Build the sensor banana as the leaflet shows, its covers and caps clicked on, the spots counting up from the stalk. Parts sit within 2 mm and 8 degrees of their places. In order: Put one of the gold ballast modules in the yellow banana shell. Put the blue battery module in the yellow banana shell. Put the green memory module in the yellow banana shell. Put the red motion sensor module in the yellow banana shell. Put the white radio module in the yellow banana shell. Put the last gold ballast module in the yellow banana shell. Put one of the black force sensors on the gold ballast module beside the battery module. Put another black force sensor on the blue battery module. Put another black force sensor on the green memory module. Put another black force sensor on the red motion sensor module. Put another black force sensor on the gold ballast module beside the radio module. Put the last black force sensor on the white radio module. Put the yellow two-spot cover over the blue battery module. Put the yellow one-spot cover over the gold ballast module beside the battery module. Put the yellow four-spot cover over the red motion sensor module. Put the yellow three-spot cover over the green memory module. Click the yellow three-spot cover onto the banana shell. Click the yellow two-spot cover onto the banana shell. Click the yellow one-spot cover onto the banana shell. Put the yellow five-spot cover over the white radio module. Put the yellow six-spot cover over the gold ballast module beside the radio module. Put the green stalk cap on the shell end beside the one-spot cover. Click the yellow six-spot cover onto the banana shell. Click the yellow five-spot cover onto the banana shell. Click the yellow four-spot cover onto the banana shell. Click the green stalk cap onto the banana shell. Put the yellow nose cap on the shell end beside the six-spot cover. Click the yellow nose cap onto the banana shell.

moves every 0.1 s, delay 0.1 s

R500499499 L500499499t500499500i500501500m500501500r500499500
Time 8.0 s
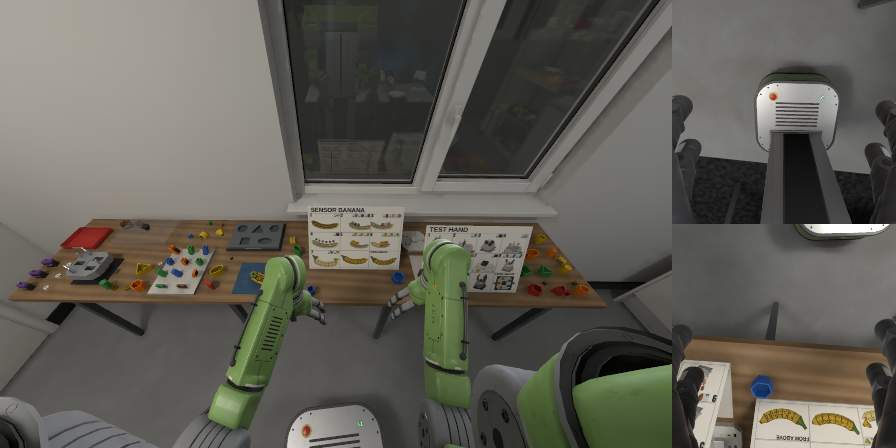C546 R561663318500600500401500490126t518426647i518574647m482574647r482426647e549627247 L473669313500600500599500511126t518574647i518426647m482426647r482574647e452622240

R504499503t500506500i500494500m500494500r500506500 L499499501500497500500t500494500i500506500m500506500r500494500
R511498509t500512500i500489500m500489500r500511500 L499498505500492500500t500488500i500512500m500512500r500488500
R520497518t500511500i500489500m500489500r500511500 L498497510499486500500t500489500i500511500m500511500r500489500
R528497528t500509499i500490499m500490499r500510499 L497497515498480499500t500491500i500511500m500511500r500489500
R538496532t500506500i500489500m500489500r500511500 L497496520498474499500t500494500i500511500m500511500r500489500
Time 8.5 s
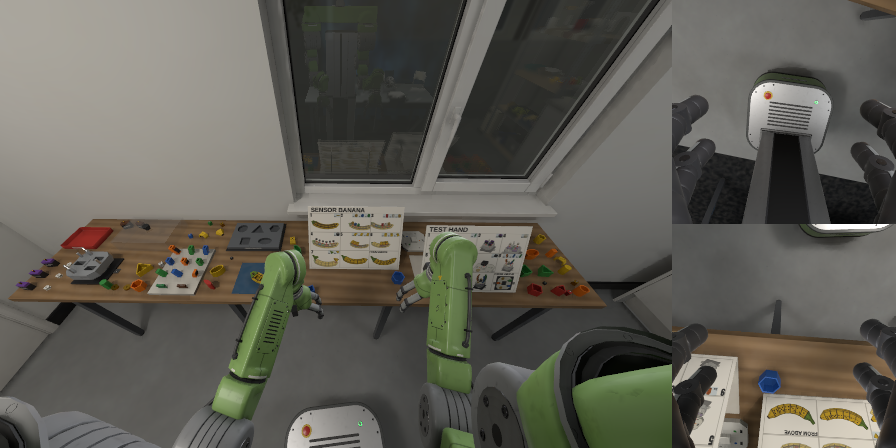C546 R569662327500600500401500490105t518439647i518560647m482560647r482440647e552625257 L472668317501600498595500531105t518560647i518440647m482440647r482560647e453622246

R546494533t500505500i500489500m500489500r500511500 L496495522497470499500t500495500i500511500m500511500r500489500
R553492520t500505500i500488500m500488500r500512500 L496494523497468499500t500495500i500511500m500511500r500489500
R557492500t500507500i500489500m500489500r500511500 L495495523498467498500t500493500i500511500m500511500r500489500
R556490482t500508500i500489500m500489500r500511500 L495494522499467498500t500492500i500511500m500511500r500489500
R553489469t500508500i500488500m500488500r500512500 L495493521499468498500t500492500i500511500m500511500r500489500
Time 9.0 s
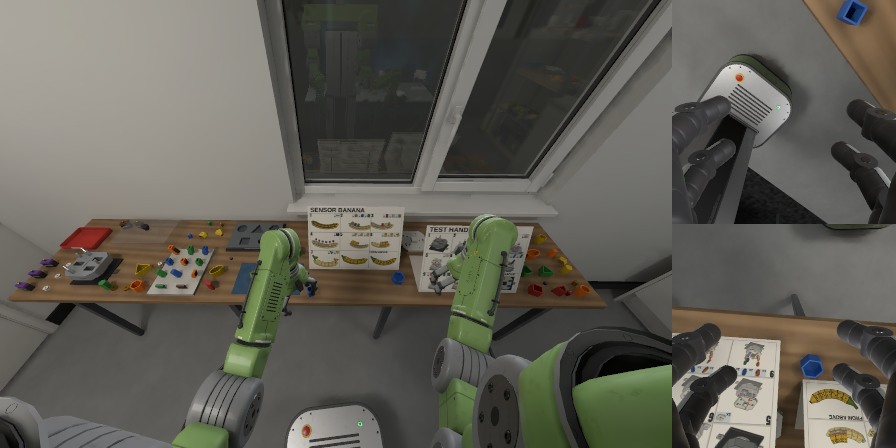C546 R597658332499600500401499490078t518450647i518543647m482543647r482457647e562620268 L470665329506600495560500580077t518550647i518457647m482457647r482543647e454622258

R551488463t500509500i500488500m500488500r500512500 L494494521499468497500t500491500i500512500m500512500r500488500
R549487463t500509500i500488500m500488500r500512500 L494494522500468497500t500491500i500512500m500512500r500488500e498499519
R550486467t500509500i500488500m500488500r500512500 L494494524500467497500t500492500i500512500m500512500r500488500
R553486471t500511500i500487500m500487500r500513500 L495495524500467497500t500489500i500513500m500513500r500487500
R551486476t500512500i500494500m500494500r500506500 L495495523501468497500t500488500i500506500m500506500r500494500
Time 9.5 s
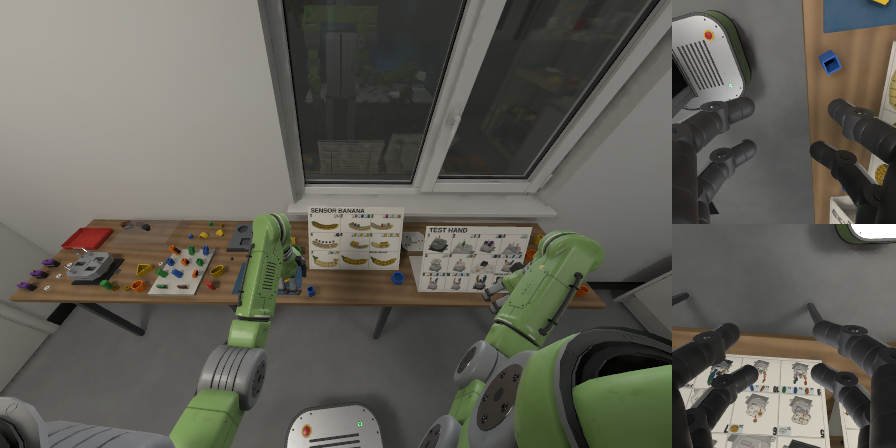C546 R626653315499600500401499490045t518464647i518525647m482525647r482475647e572614266 L467663343514599499503501600045t518536647i518475647m482475647r482525647e453623270

R546486479t500512500i500494500m500494500r500506500 L495494523501467497500t500487500i500506500m500506500r500494500
R535488483t500512500 L495494522501467497500t500490499i500502499m500502499r500498499
R524491487t500507498i500487496m500487496r500513496 L495494521502467497500t500493498i500514496m500514496r500486496
R512494492t500502500i500499500m500499500r500501500 L494494521503467498500t500497500i500502500m500502500r500498500
R504496496t500504499i500496499m500496499r500503499 L494494522503467498500t500497499i500504499m500504499r500496499
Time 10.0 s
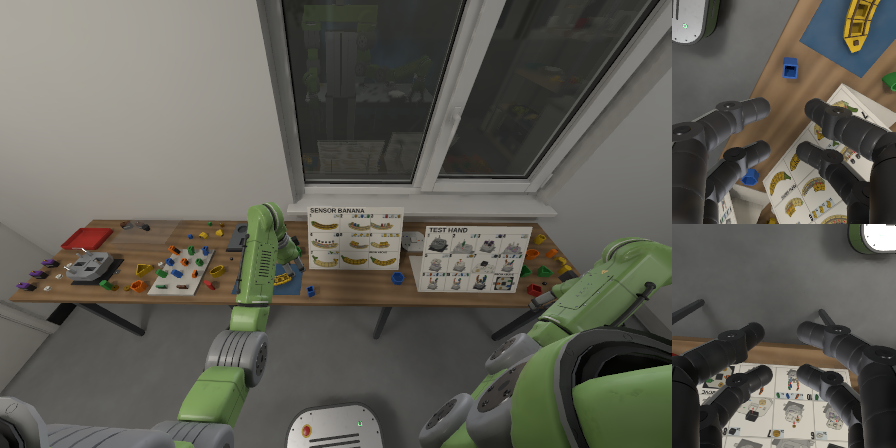C546 R643648307499600500401499490019t518479646i518514645m482514645r482486645e582609267 L465661356515598511444500583019t518521646i518486645m482486645r482514645e452626277

Rt500502501i500505502m500505502r500495502 L495494522503468497500t500489497i500512496m500512496r500488496
L495494523503468498500t500500501i500498500m500498500r500502500
Rr500497501 L496495521503470498500t500502502i500493502m500493502r500507502
L497495517503473499500
R499499499i500501500m500501500 L497496513502479499500
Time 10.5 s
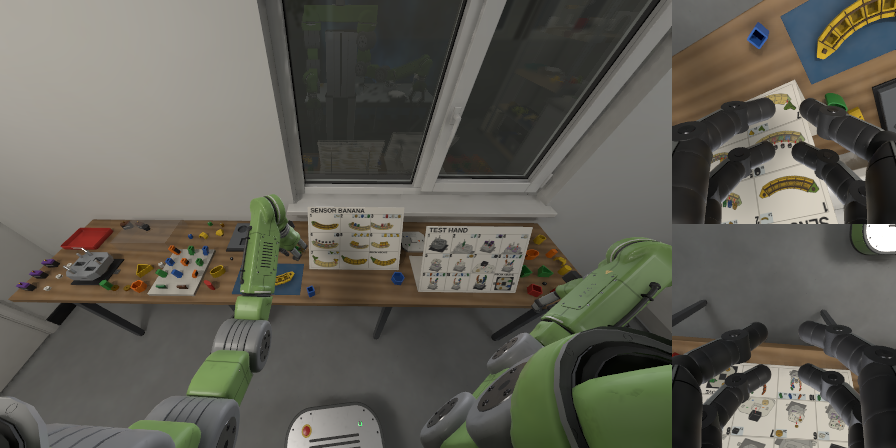C546 R644647307500600500401500490022t518481647i518519647m482519647r482481647e582609266 L463658368509597522408500538021t518519647i518483646m482483646r482517646e453625282

L498496509502485499500
L498498504501491500500
hold
hold
hold
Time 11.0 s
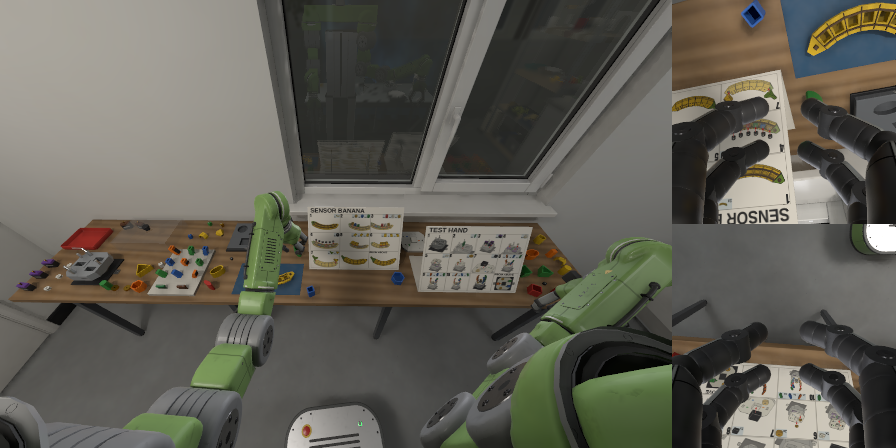C546 R644647307500600500401500490022t518481647i518519647m482519647r482481647e582609266 L462657371506597525403500524022t518519647i518481646m482481646r482519646e453625284

hold
hold
R498498498 L498499498
hold
hold
L499499498
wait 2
B502504500
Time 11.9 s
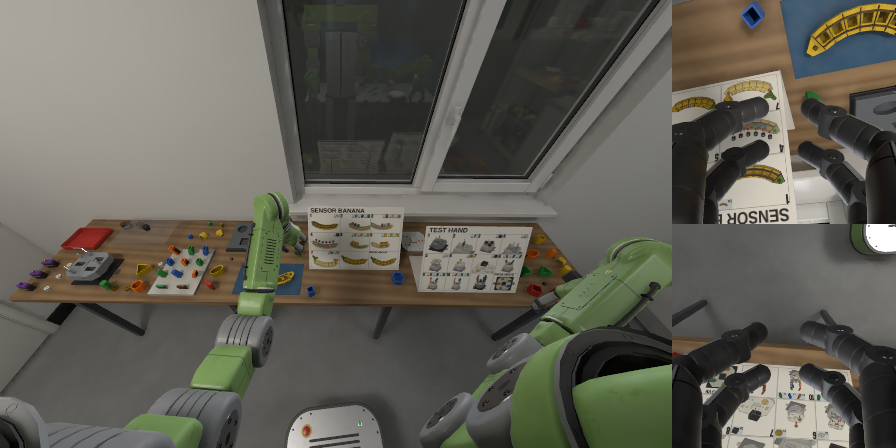C546 R643647307500600500401500490022t518481647i518519647m482519647r482481647e582608266 L462657371506597525403500524022t518519647i518481646m482481646r482519646e453625284

B505509499
B509516498
B513522497
B517528496
B520533495
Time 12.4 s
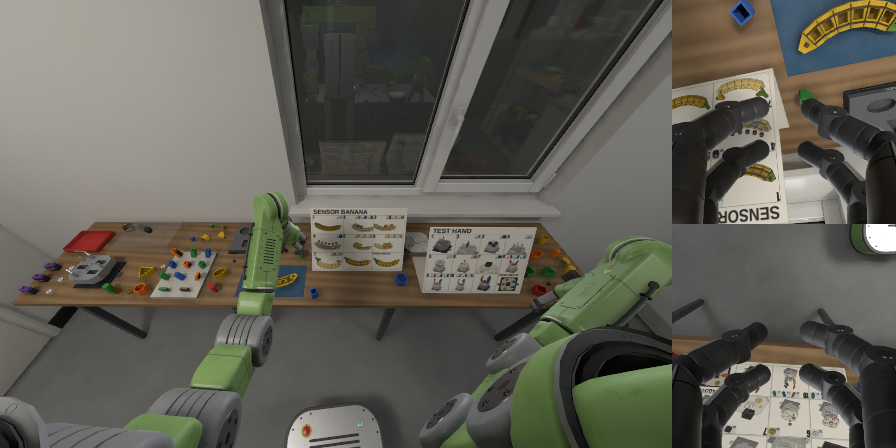C546 R642647307500600500401500490022t518481647i518519647m482519647r482481647e579608268 L461657372506597525403500524022t518519647i518481646m482481646r482519646e450625286

B522539495
B524543495
B527547494
B530551493
B532555493
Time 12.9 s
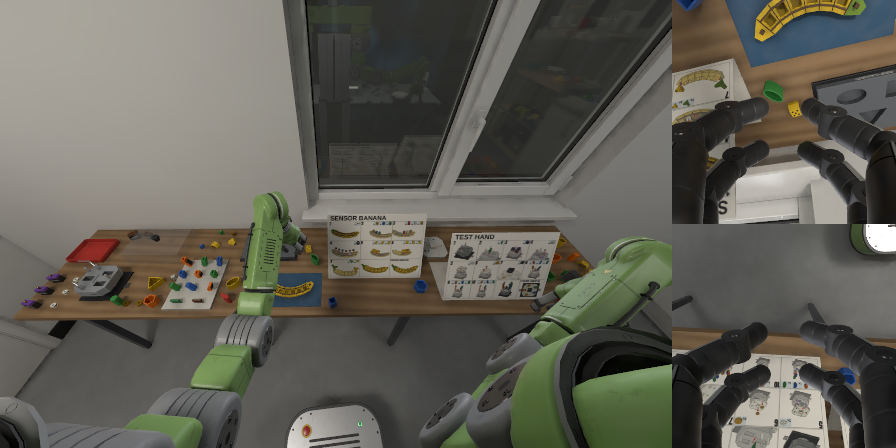C546 R643647307500600500401500490022t518481647i518519647m482519647r482481647e578608268 L461657371506597525403500524022t518519647i518481646m482481646r482519646e449625286

B533557492
B535559492
B536561492
B536562492
B536562492
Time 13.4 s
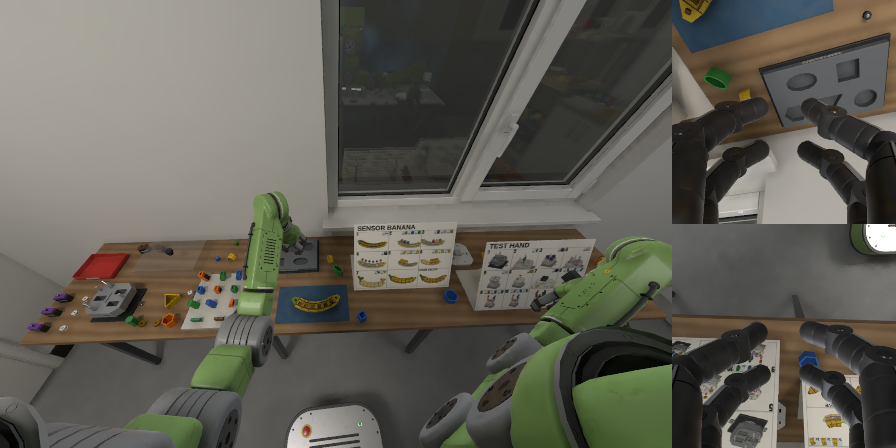C546 R643647307500600500401500490022t518481647i518519647m482519647r482481647e579608268 L462657371506597525403500524022t518519647i518481646m482481646r482519646e450625286

B536561492
B535560492
B534558492
B533557493
B531553493
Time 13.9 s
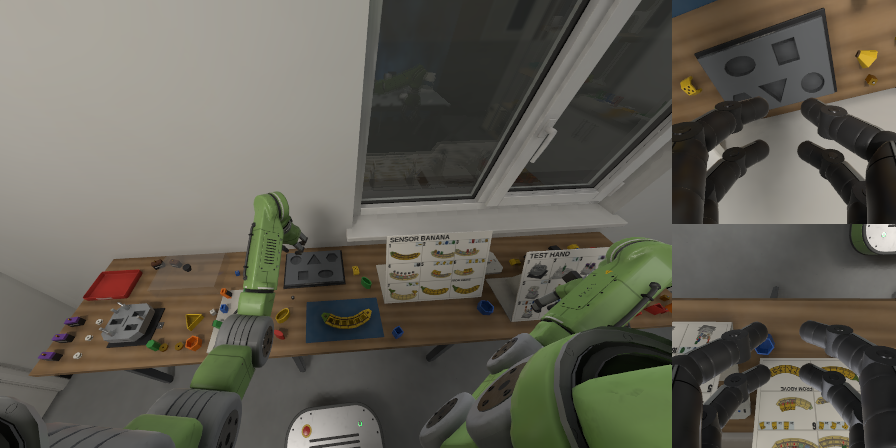C546 R644647307500600500401500490022t518481647i518519647m482519647r482481647e579608268 L462657371506597525403500524022t518519647i518481646m482481646r482519646e451625285

B529550493
B527546494
B525542495
B521536495
B518531496
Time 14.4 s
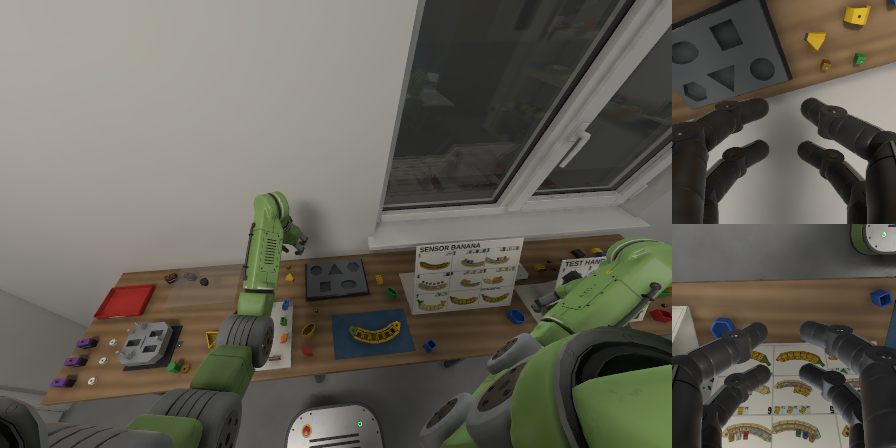C546 R644647307500600500401500490022t518481647i518519647m482519647r482481647e581608267 L462657371506597525403500524022t518519647i518481646m482481646r482519646e453625284

B515526497
B511520497
B508514498
B505508499
hold
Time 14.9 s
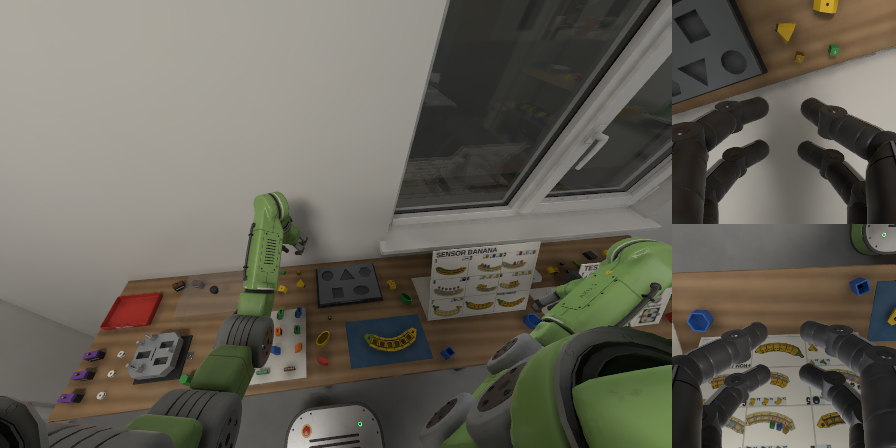C546 R644647306500600500401500490022t518481647i518519647m482519647r482481647e583608266 L462657371506597525403500524022t518519647i518481646m482481646r482519646e454625284

hold
hold
hold
hold
hold
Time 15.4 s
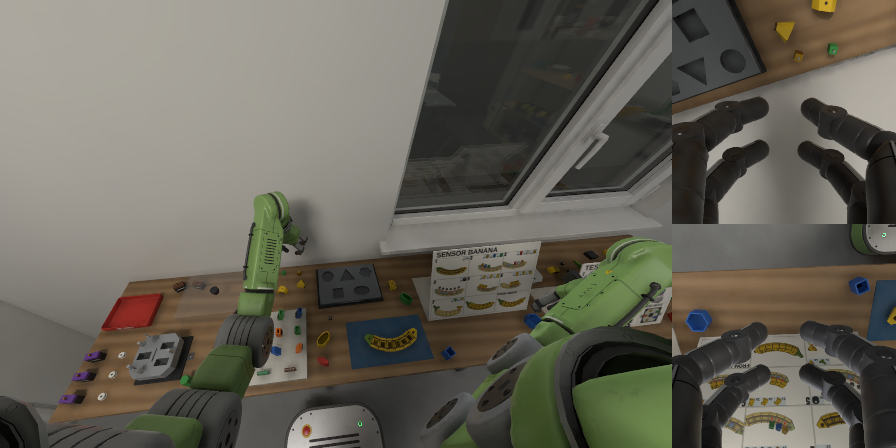C546 R643647307500600500401500490022t518481647i518519647m482519647r482481647e581608267 L462657371506597525403500524022t518519647i518481646m482481646r482519646e453625284

hold
hold
hold
hold
R499502499 L499502499
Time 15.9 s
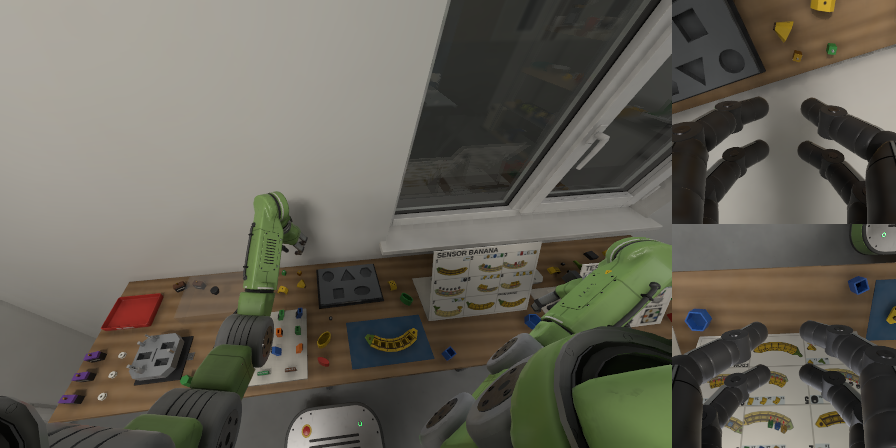C546 R643647307500600500401500490022t518481647i518519647m482519647r482481647e582608266 L462657371506597525403500524022t518519647i518481646m482481646r482519646e453625284

R498507499e500508501 L498507499e500507501
R498512499e500514501 L498513499e500515501
R499518499e501519501 L499519499e500519501
R499522499e500522501 L499523499e500520500
R499524499e500524500 L500525499e500522499
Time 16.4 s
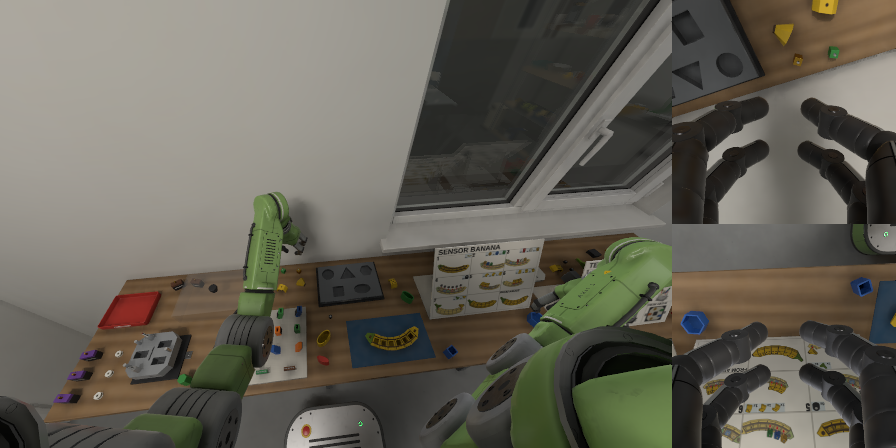C546 R643648307500600500401500490022t518481647i518519647m482519647r482481647e582610266 L462658371506597525403500524022t518519647i518481646m482481646r482519646e453626284

R499523499e500523501 L499523498e500522500
R499520499e501522501 L499520498e500521501
R499519498e501521501 L499519499e500521501
R499521498e500522501 L499521499e500521501
R499520499e501521501 L499520499e500520501
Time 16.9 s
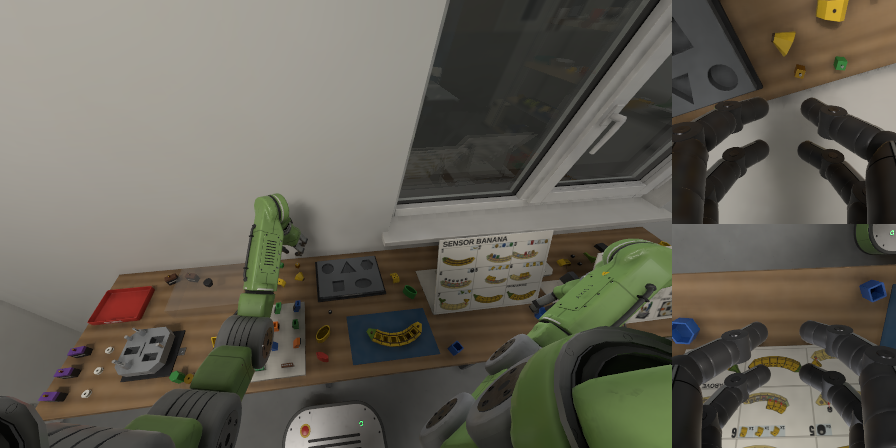C546 R643649307500600500401500490022t518481647i518519647m482519647r482481647e582611266 L462659371506597525403500524022t518519647i518481646m482481646r482519646e453626284

R499519499e501520501 L499520499e500520501
R499518499e501520501 L499519499e500520501
R499520499e500521501 L499520499e500521501
R499521499e500521501 L499521499e500521501
R499520499e500521501 L499521499e500521501
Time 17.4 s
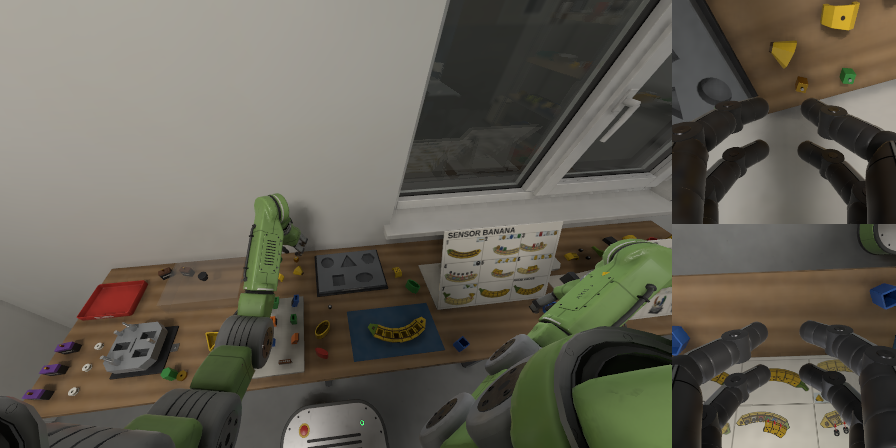C546 R643649307500600500401500490022t518481647i518519647m482519647r482481647e582611266 L462659371506597525403500524022t518519647i518481646m482481646r482519646e453626284

R499519499e501521501 L499520499e500521501
R499520499e501522501 L499520499e500521501
R500518499e501520501 L499518499e500520501
R500513499e501515501 L499513498e500518502
R499507498e500509501 L500507498e500511502
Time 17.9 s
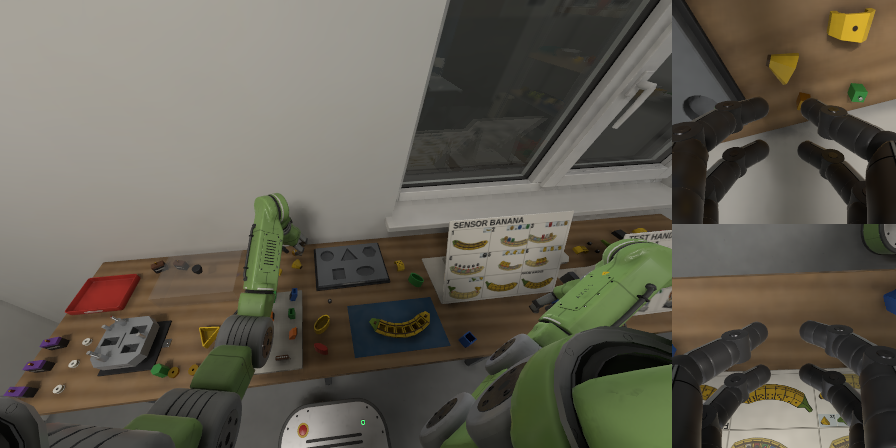C546 R643648307500600500401500490022t518481647i518519647m482519647r482481647e582610266 L462658371506597525403500524022t518519647i518481646m482481646r482519646e453626284

L500502499
hold
R499500499
hold
hold
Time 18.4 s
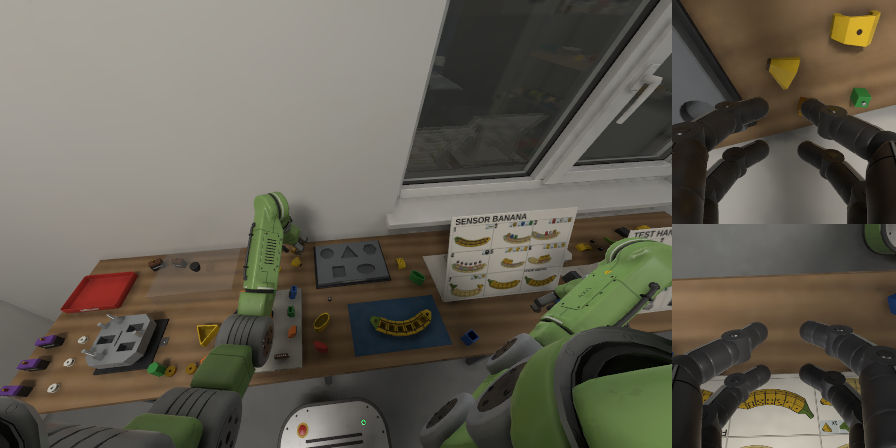C546 R643647307500600500401500490022t518481647i518519647m482519647r482481647e582609267 L462657371506597525403500524022t518519647i518481646m482481646r482519646e453625284

L497500508
L494500517
L492503524501499500500
L492508527
L494512521
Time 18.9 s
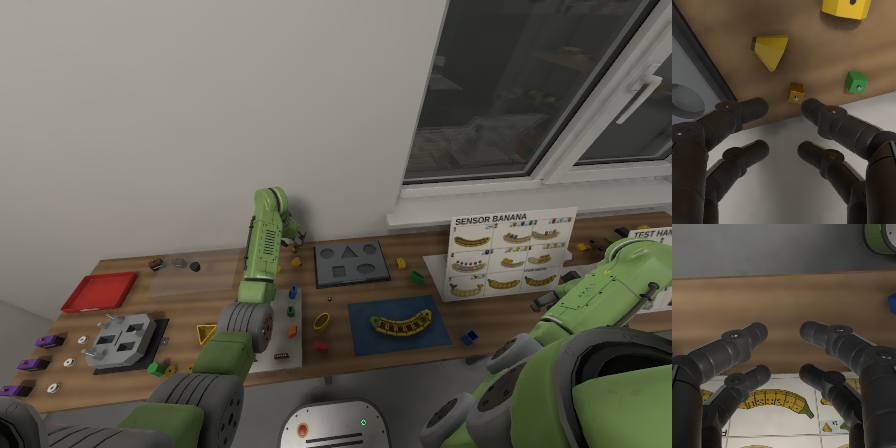C546 R643647307500600500401500490022t518481647i518519647m482519647r482481647e582609266 L459660381506597525403500524022t518519647i518481646m482481646r482519646e453620292

L497513511
L498508503
hold
hold
hold
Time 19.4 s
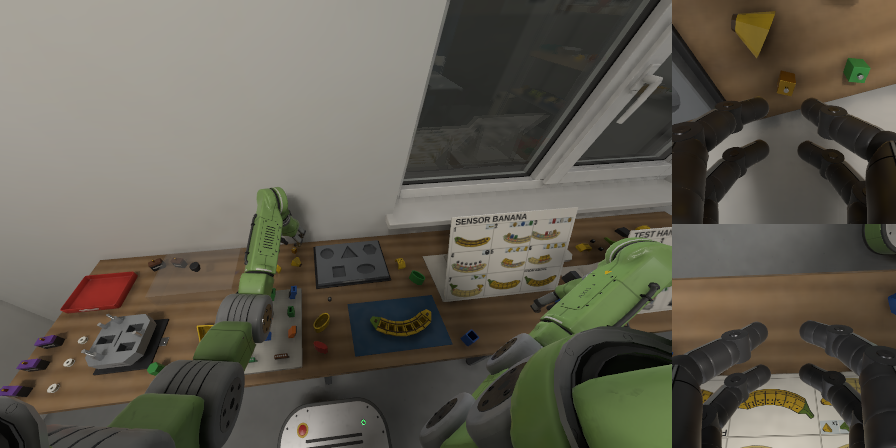C546 R643647307500600500401500490022t518481647i518519647m482519647r482481647e582609266 L458663385506597525403500524022t518519647i518481646m482481646r482519646e452620293

L500507504500498499500
L501516509500497499500
L501522509500498500500
L500524506
L499522502
